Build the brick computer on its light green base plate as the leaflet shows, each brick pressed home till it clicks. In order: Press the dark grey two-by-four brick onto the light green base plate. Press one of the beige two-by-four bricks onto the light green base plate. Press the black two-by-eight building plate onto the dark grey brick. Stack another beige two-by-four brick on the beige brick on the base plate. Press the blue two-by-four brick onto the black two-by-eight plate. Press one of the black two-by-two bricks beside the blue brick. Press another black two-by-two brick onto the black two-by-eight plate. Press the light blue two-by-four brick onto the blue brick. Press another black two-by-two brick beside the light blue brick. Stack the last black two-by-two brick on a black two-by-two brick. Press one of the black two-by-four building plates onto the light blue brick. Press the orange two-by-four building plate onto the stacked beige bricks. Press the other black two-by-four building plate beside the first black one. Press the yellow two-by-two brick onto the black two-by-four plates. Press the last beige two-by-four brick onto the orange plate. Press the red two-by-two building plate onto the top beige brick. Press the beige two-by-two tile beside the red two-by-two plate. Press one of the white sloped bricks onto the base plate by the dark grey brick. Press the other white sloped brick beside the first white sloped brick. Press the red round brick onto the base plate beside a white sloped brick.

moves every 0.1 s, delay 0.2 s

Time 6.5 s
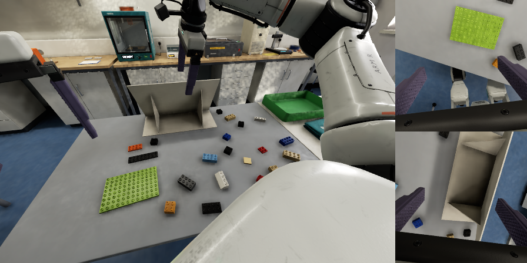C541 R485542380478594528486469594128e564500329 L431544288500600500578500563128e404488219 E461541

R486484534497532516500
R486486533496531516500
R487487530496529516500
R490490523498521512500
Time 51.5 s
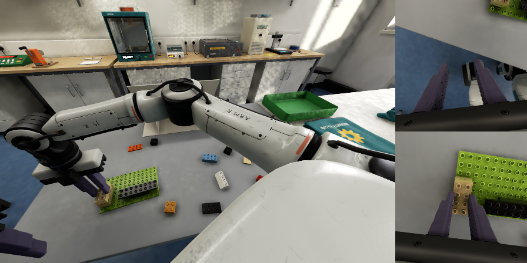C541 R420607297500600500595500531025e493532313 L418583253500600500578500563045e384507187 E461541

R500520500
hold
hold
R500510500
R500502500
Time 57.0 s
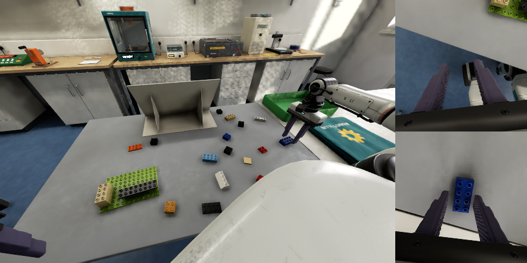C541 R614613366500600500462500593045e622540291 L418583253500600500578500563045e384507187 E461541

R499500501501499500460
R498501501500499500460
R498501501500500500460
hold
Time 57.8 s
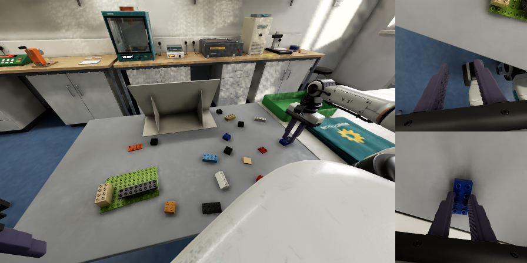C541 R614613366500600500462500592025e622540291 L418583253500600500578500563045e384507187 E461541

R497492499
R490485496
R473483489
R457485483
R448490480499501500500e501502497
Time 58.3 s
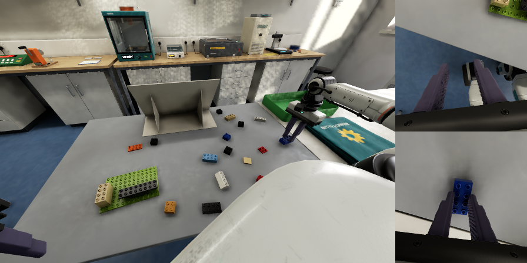C541 R612610365500600501462499592025e622539290 L418583253500600500578500563045e384507187 E461541

R443495478e499503502
R441497478499501501500e497501507
R441497477e496497511
R441497477e494497515
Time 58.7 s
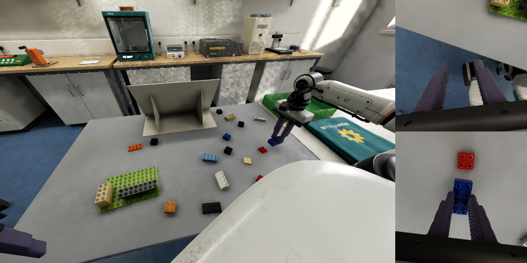C541 R590605357501600501463500593025e623540289 L418583253500600500578500563045e384507187 E461541

R441497477500501501500e490498521
R441497478
R441498478499501501500
R441497477
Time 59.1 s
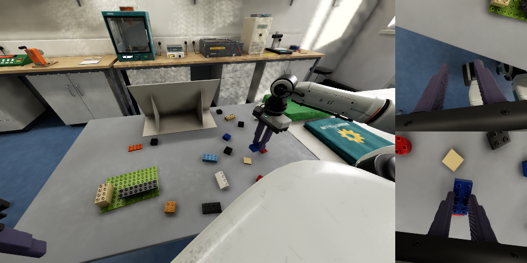C541 R561604345501600501464499593025e618538299 L418583253500600500578500563045e384507187 E461541

R441497477
R441498477
R441497478500501501500
R441497478e453486537
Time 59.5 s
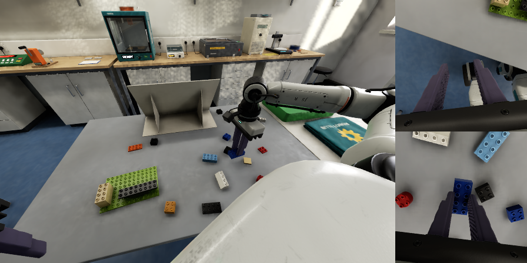C541 R535602335501600500465500594025e604533317 L418583253500600500578500563045e384507187 E461541

R442497478499501501500e446486534
R442496478e443488529
R442497477
R442497478500501501500
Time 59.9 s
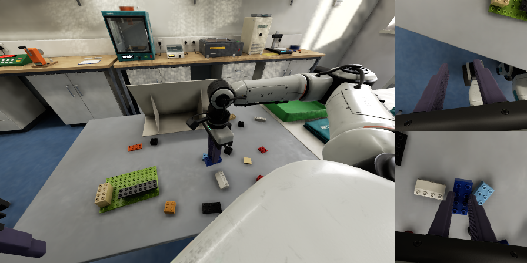C541 R509601325501600500466500594025e579527332 L418583253499600500578500563045e384507187 E461541

R441497478
R441497478
R442497479500501501500
R443497479e441495494
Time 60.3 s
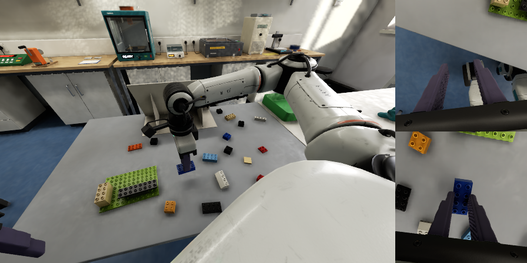C541 R486599316501600500467500594025e557525337 L418582253500600500578500563045e384507187 E461541

R444498479e443497489
R449501482e450499486
R457504485501501501500 L500501500500500499500
R473506492
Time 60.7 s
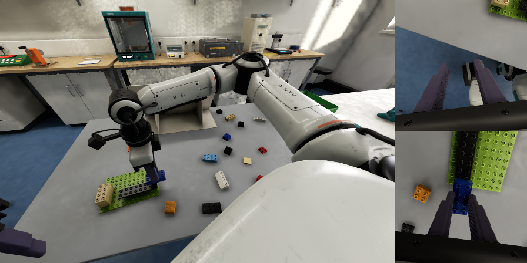C541 R458599305501600500468501595025e524524333 L418583253499600500578500563045e384507187 E461541

R489507498
R497505501
R499502501500500501500
hold
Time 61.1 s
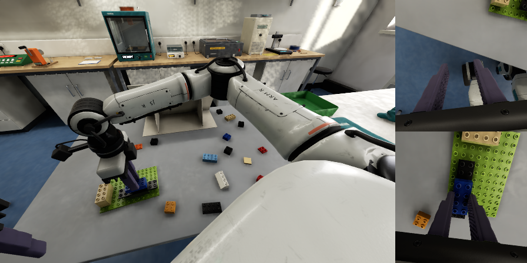C541 R448602301501600500469500595025e517525330 L418583253500600500578500563045e384507187 E461541

hold
R500504501
R500507502500501500500
R500507501
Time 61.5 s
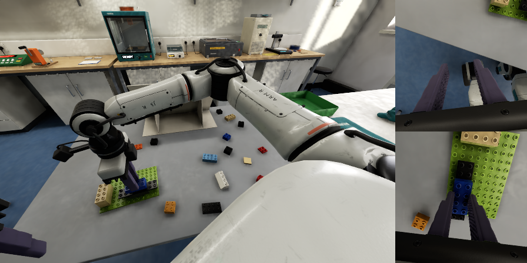C541 R448602301500600500469500595025e517525330 L418583253500600500578500563045e384507187 E461541

R500506501
R500509500
R500514500
R500518500
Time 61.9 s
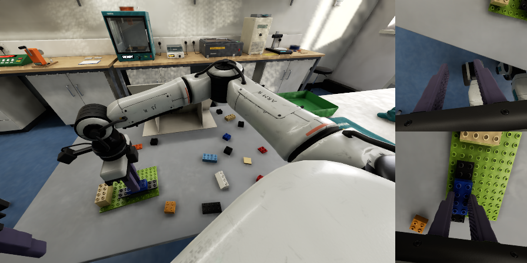C541 R448605302500600500470500595025e517527330 L418583253500600500578500563045e384508187 E461541

R500519500
hold
hold
R501510500
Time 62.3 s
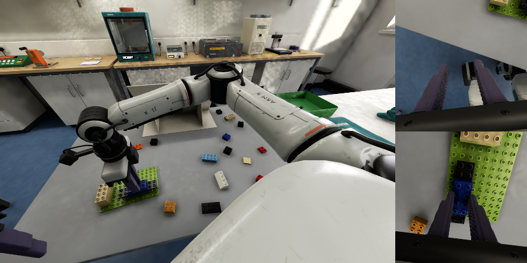C541 R447606302500600501470499595025e516528331 L418583253500600500578500563045e383508187 E461541

R501502500 L499500501
R500500500
hold
hold
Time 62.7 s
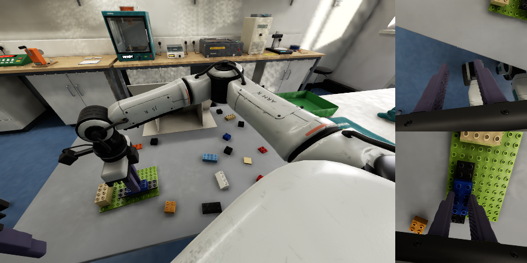C541 R448605302500600500470500595025e517527330 L418583253500600500578500563045e384507187 E461541

hold
R500500500500500500520
hold
hold
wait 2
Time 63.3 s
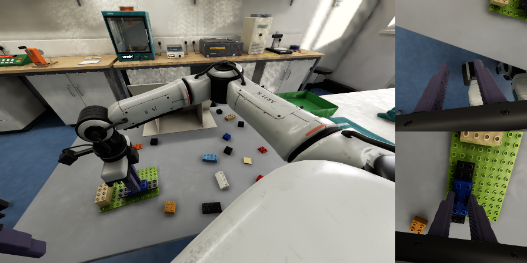C541 R448605302500600500470500595028e517527330 L418583253500600500578500563045e384507186 E461541

hold
R500499501
R500493503
R500487509500501500500
R499486524500503500500
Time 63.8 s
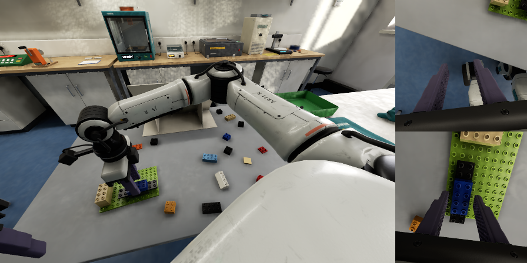C541 R448605302500600500470500595045e517527330 L418583253500600500578500563045e384507187 E461541

R498489540500505500500
R497495551500506500500
R497500556500507500500
R497503556500507500500
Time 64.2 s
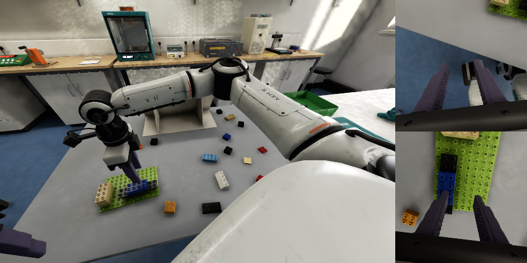C541 R447600315500600500475500597045e521526332 L418583253500600500578500563045e384507187 E461541

R497504556501507500500
R497505556501507500500
R497506555501506500500
R497508551501506500500
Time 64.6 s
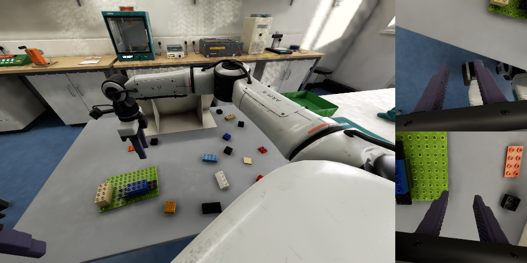C541 R446601340500600500486500599045e520529332 L418583253500600500578500563045e384507186 E461541

R497513545501506500500
R498520532501504501500
R498524519
R498519509502501500500
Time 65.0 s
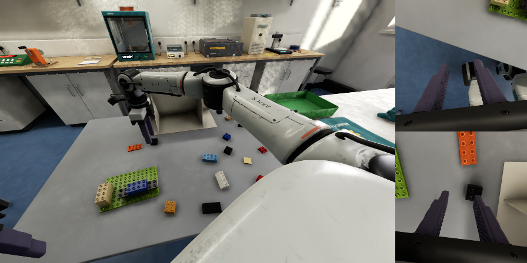C541 R445606361500600499495501600045e511534327 L418583253500600500578500563045e384507187 E461541

R499512503
R500506500501500500500
hold
hold
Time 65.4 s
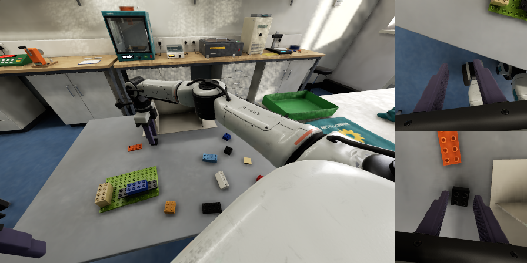C541 R445613365500600500496500600045e509537326 L418583253500600500578500563045e384507187 E461541

R499500501
hold
hold
R501500498500500500460
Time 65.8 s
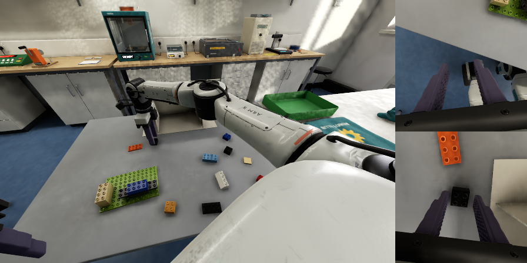C541 R445613365500600500496500600045e509537326 L418583253500600500578500563045e384507187 E461541

R501501498500499500460
R501500499500499500460
R500500499
R500500500500500500460
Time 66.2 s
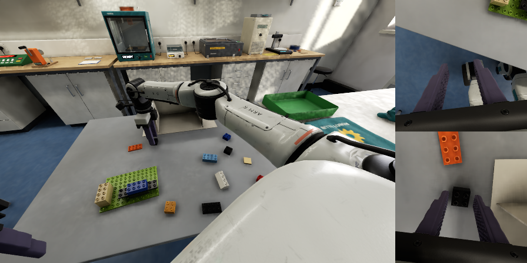C541 R445613365500600500495500600045e509537326 L418583253500600500578500563045e384507187 E461541

R500500500500500500475
hold
R500499500
R500492498
R501484494
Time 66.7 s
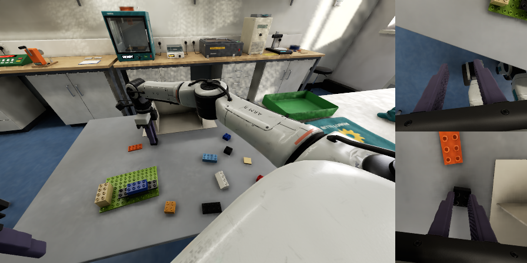C541 R445613364500600500495500600025e510537326 L418583253500600500578500563045e384507187 E461541

R504476481500498500500
R508472467499496500500
R512477454499494500500
R514486445499493500500e528483510
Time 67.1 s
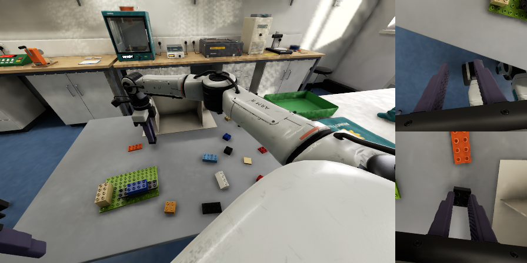C541 R446605358500600501493499600025e514533329 L418583253500600500578500563045e384507186 E461541

R515491441499492499500e520487506
R515492441498492499500e514492504
R514492441498493499500
R514493443499493499500
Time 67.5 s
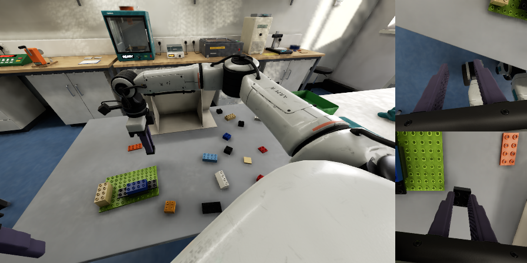C541 R453598331500600501480499598025e528525334 L418583253500600500578500563045e384507186 E461541

R513497448499493499500
R510500455499494500500
R506504471499496500500
R503507487
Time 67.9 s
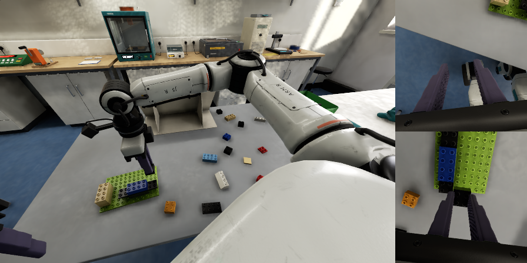C541 R459596309500600501471499596025e529523334 L418583253500600500578500563045e384507187 E461541

R501506496
R500503499
hold
hold
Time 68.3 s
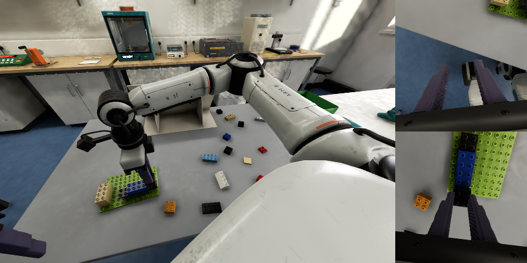C541 R460598305500600500469500595025e529524334 L418583253500600500578500563045e384507187 E461541

R500503501
R501506501
R500511500
R499514499
R499511500
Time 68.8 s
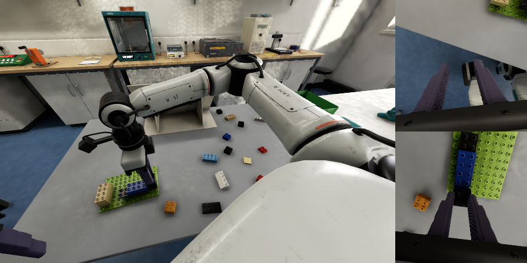C541 R460600306500600500469500595025e529524334 L418583253500600500578500563045e384507187 E461541

R500507500
R501506500
R501508500
hold
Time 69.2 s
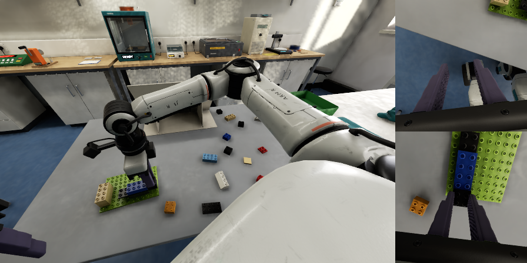C541 R459604305500600500469500595025e528527335 L418583253500600500578500563045e384507187 E461541

hold
R501503500
R501499500
R501496499
R500493499
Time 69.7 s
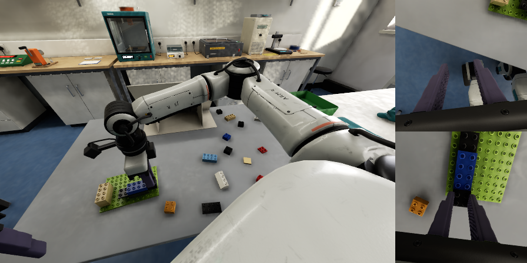C541 R459604306499600501469499595025e528527335 L418583253500600500578500563045e384508187 E461541

R500495500
hold
hold
R500502500
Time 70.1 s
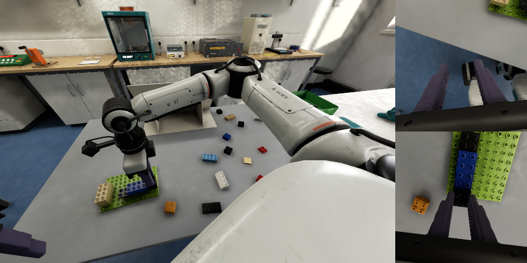C541 R460602305500600500469500595025e528526335 L418583253500600500578500563045e384507187 E461541

R500504500
R500505500
R499505500
R500506500
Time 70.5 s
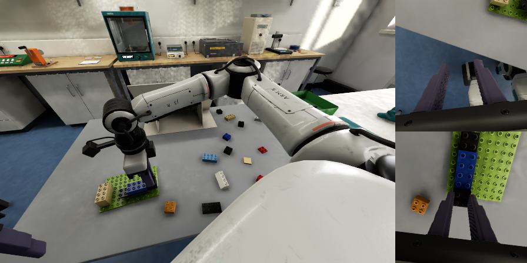C541 R460603305500600500469500595025e528526335 L418583253500600500578500563045e384507187 E461541

R500506500
R500506500
hold
hold
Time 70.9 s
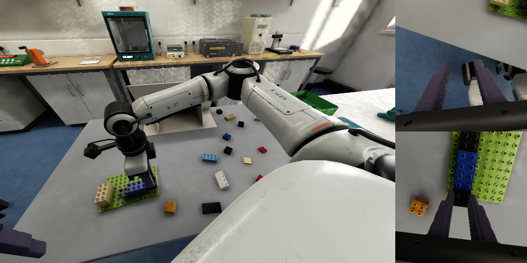C541 R459605306500600501469499595025e528527335 L418583253500600500578500563045e384507187 E461541

hold
R500506500
R500509500
hold
hold
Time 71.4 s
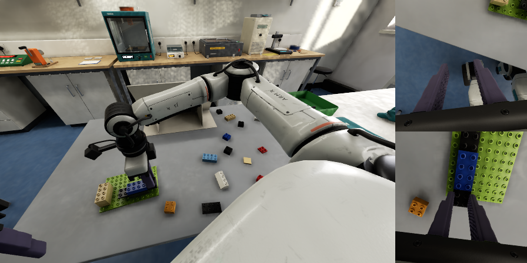C541 R459605306500600501469499595025e528528335 L418583253500600500578500563045e384507187 E461541

R500504500
R500501500
R500500500
hold
hold
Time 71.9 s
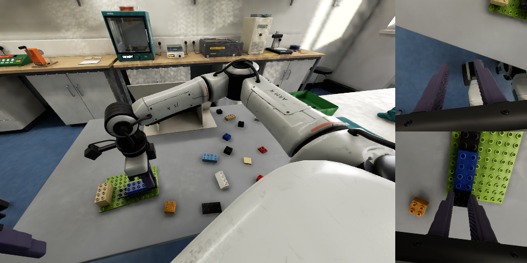C541 R459605305500600501469499595025e528528335 L418583253500600500578500563045e384507187 E461541

R500500500499500500527
hold
hold
hold
hold
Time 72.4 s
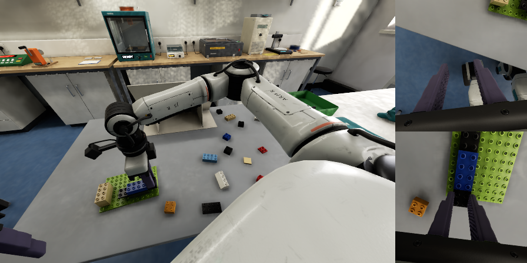C541 R459605305500600500469500595025e528528335 L418583253500600500578500563045e384507186 E461541

hold
R501499500
R502493503501501500500e502493500
R506486508502504500500e508487501
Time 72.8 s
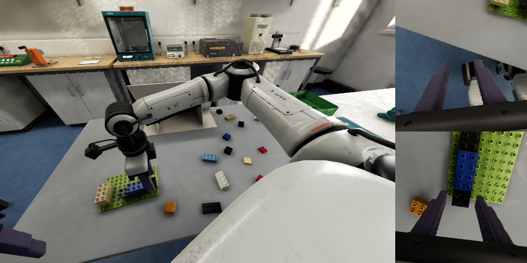C541 R460605305500600500469500595052e528528335 L418583253500600500578500563045e384507187 E461541

R517485522504509501500
R529488537506515503500
R535494545508518504500
R537500548508519504500
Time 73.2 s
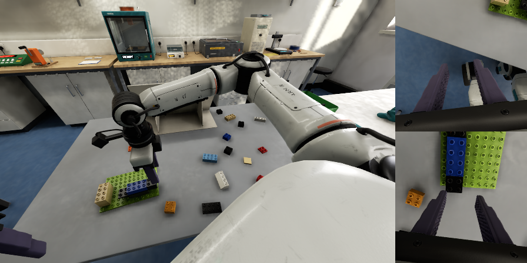C541 R467599315498600506483494598052e539523337 L418583253500600500578500563045e384507187 E461541

R537502549508519505500
R538502549508520506500
R538502549508520506500e548503493
R538502549508519507500
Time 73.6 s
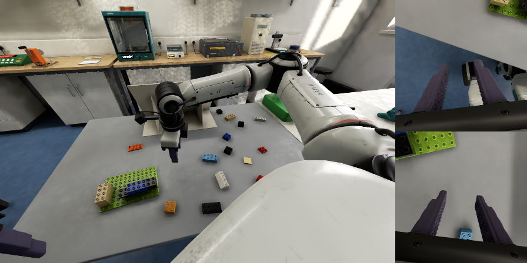C541 R481600334494598518510483598052e556524337 L418583253500600500578500563045e384507186 E461541

R537501549508519508500
R538502548508519508500
R538502549508518508500
R538501549507518510500
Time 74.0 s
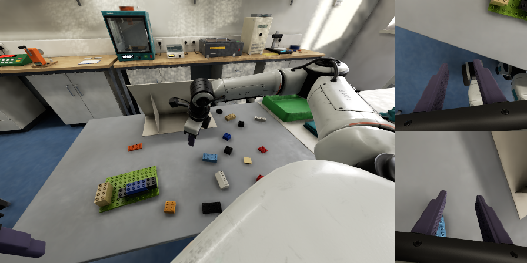C541 R500600359489594533544475586052e582528331 L418583253500600500578500563045e384507186 E461541

R538501549507518511500e532507481
R538500549507518511500e527504482
R538501548507517512500
R538502548506517512500
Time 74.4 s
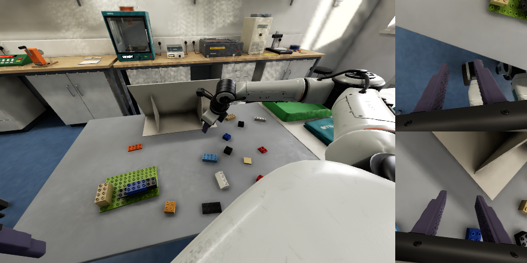C541 R517601381485588546570476567052e597532323 L418583253500600500578500563045e384508187 E461541

R538500548506516513500
R537500549507516513500
R534500551506515514500
R528501553505513513500
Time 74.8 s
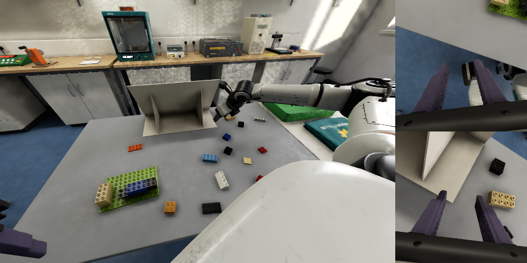C541 R534602402482580558588487545052e604534317 L418584253500600500578500563045e384508187 E461541

R513502555504510510500
R496503554503507507500e469499526
R486509545e464499527
R484516532e465503522
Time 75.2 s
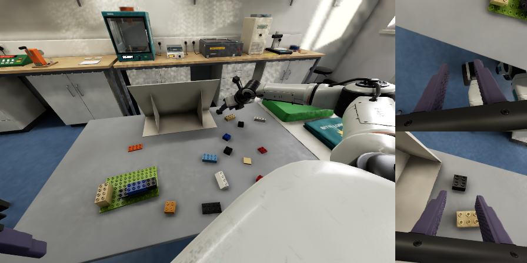C541 R541603426480573565595500530052e597535323 L418584253500600500578500563045e384508187 E461541

R489516517e478505512
R495512505501500500500e491503505
R498506500
hold
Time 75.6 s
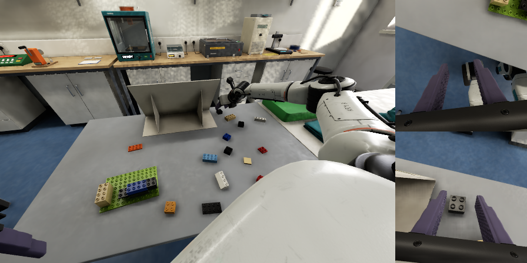C541 R538609435480573566596500529052e587536329 L418583253500600500578500563045e384507186 E461541

hold
hold
hold
hold
R498506499500499500500
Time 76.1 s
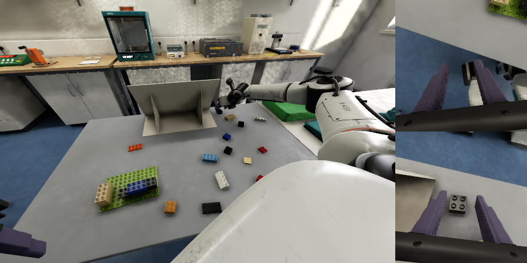C541 R537609435480572566596500529052e586536329 L418583253500600500578500563045e384507187 E461541

R498511498500498500500
R499513498
R500512499
R500507500
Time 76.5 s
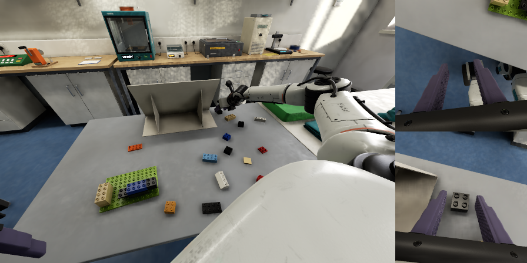C541 R536612435479572566595500531052e586537330 L418583253500600500578500563045e384507186 E461541

R500503500
hold
hold
R500500500500500500460
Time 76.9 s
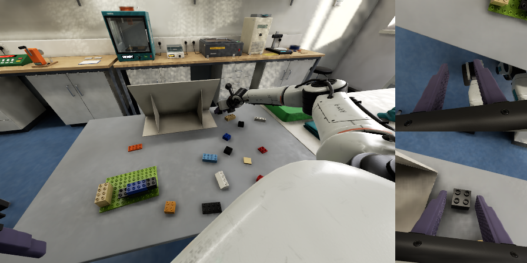C541 R536615434479572566595500531052e585538330 L418583253500600500578500563045e384507187 E461541

R500500500500500500460
R500500500500500500460
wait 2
R500500500500500500460
R500500500500500500469
hold
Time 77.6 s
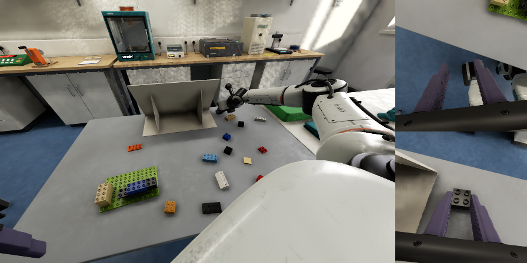C541 R536615434479572566595500531031e585538330 L418583253500600500578500563045e384507187 E461541

R500498500
R500491499
R502483497
R506472487
R509466474
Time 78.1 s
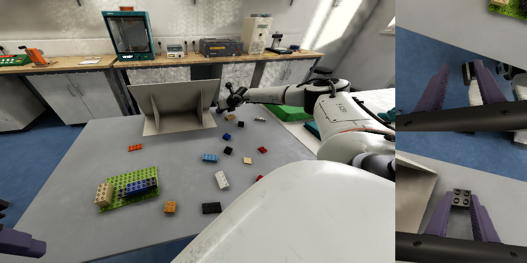C541 R536613434479572566595500531031e586537330 L418583253500600500578500563045e384507186 E461541

R513478459
R513494447
R503503443
R489506443
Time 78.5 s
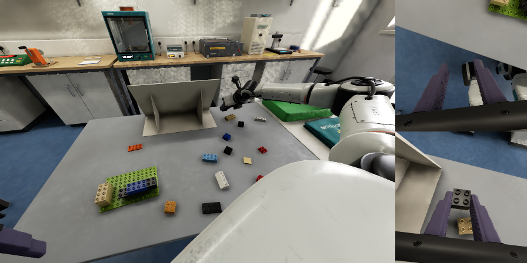C541 R542602417479572566595500531031e604535317 L418583253500600500578500563045e384507187 E461541

R474507448
R464507453
R459507455
R458507456
